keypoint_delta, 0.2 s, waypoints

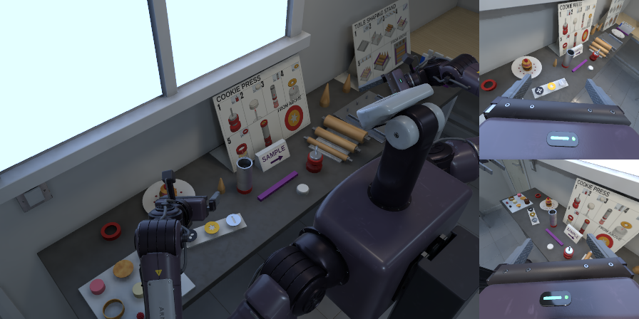R 386 788 1047, -87 49 -1, -5 -7 100, 110. L -119 814 689, 16 55 82, 99 -14 -10, 110. Base. Camera 1136, 0 70 71, 100 1 0

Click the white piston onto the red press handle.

R501500500499500501499500501 L501500500499500501499500501 B506496466
